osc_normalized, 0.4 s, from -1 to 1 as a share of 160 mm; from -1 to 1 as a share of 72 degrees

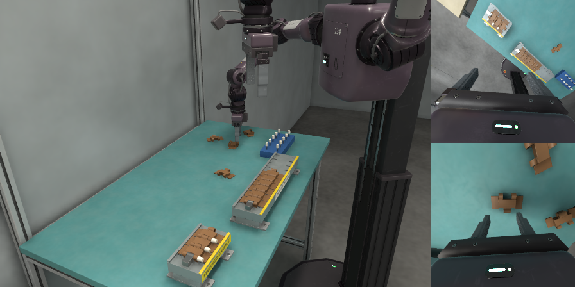R 362 -432 57, 0 1 -100, -26 -97 -1, 58. L 437 264 481, 0 0 -100, 0 -100 0, 110. Base. Camera 614 1037 684, -9 -91 -41, -99 11 -3

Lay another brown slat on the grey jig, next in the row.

[0.075, -0.126, -0.002, 0.000, -0.002, -0.058, -0.06, 0.001, -0.002, 0.000, 0.000, 0.000, 0.000, -1.00, 0.000, 0.000, 0.000]
